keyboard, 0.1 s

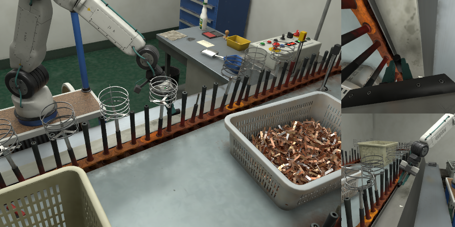R 24 654 929, 41 89 -20, -41 37 83, 18. Camera 869, 2 59 81, 100 -3 0

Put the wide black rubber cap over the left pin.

> x5
